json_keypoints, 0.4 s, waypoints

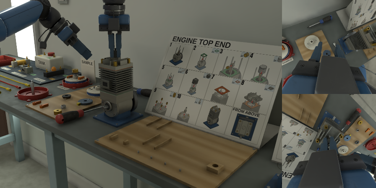R 618 114 218, 0 0 -100, -66 75 0, 10. L 650 295 189, 54 -40 -74, -59 -80 0, 45. Base. Camera -102 -605 415, 72 61 -31, 65 -76 0
{"right": {"points": [618.3, 114.4, 338.3, 628.0, 102.7, 218.3, 607.9, 125.4, 218.3]}, "left": {"points": [585.2, 342.9, 278.3, 630.8, 269.3, 189.2, 669.3, 321.3, 189.4]}, "base": [0.0, 0.0, 0.000]}

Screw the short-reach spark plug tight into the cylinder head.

{"right": {"points": [618.6, 114.5, 337.9, 632.6, 97.9, 217.9, 603.8, 130.4, 217.9]}, "left": {"points": [585.4, 342.9, 278.2, 631.0, 269.3, 189.0, 669.5, 321.3, 189.3]}, "base": [-0.1, 0.0, 0.000]}
